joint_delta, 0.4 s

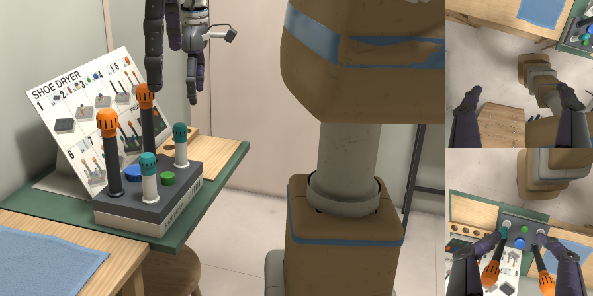R joints 99 36 -114 129 -71 -6 95, 287 -242 286, 0 0 -100, 7 100 0, 60, tips 0 -39 146, 0 38 146. L joints 129 36 -90 134 -84 39 -81, 266 223 502, 0 0 -100, 0 -100 0, 126, tips 0 75 146, 0 -74 147. Torso joints 660. Base. Camera 169 769 666, 5 -89 -45, -100 -6 -1

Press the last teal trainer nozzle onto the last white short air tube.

done
